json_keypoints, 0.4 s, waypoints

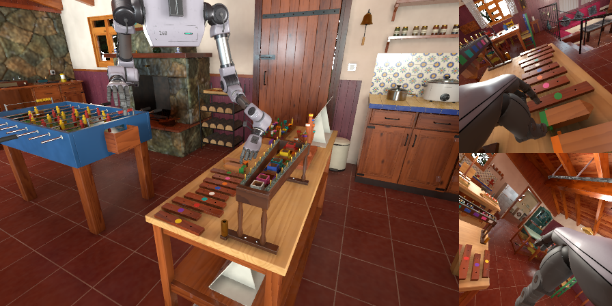R 330 -279 370, 50 -3 -87, 86 9 49, 96, tips 15 -12 123, 26 105 124, 5 106 125, -16 106 122, -40 102 103. L 372 237 72, -19 -17 -97, -76 65 4, 25, tips 15 -19 124, 23 -74 126, 5 -44 74, -11 -40 66, -27 -38 60. Base. Camera 1394 -246 574, -86 34 -38, 37 93 -1
{"right": {"points": [269.9, -275.4, 473.6, 279.4, -284.6, 340.9, 379.7, -273.7, 398.1], "thumb": [15.0, -12.1, 123.1], "index": [25.9, 105.4, 124.4], "middle": [5.0, 106.3, 125.3], "ring": [-16.1, 106.2, 121.7], "little": [-39.7, 102.0, 103.2]}, "left": {"points": [394.6, 257.0, 188.1, 354.9, 251.2, 72.9, 388.7, 222.2, 71.3], "thumb": [14.6, -19.0, 124.3], "index": [22.9, -73.5, 125.7], "middle": [5.0, -43.7, 74.2], "ring": [-11.3, -40.0, 66.0], "little": [-27.0, -37.6, 59.5]}, "base": [0.0, 0.0, 0.000]}

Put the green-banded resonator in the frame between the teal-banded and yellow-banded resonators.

{"right": {"points": [269.8, -275.5, 473.6, 279.3, -284.6, 341.0, 379.7, -273.7, 398.1], "thumb": [15.0, -12.0, 123.1], "ring": [-16.1, 106.2, 121.8]}, "left": {"points": [393.1, 259.0, 137.8, 353.2, 253.2, 22.6, 387.2, 224.1, 21.0], "thumb": [14.7, -18.6, 124.3], "index": [22.6, -73.6, 125.6], "middle": [5.0, -43.7, 74.3], "ring": [-11.3, -40.0, 66.1], "little": [-27.1, -37.5, 59.4]}, "base": [0.1, 0.2, 0.000]}
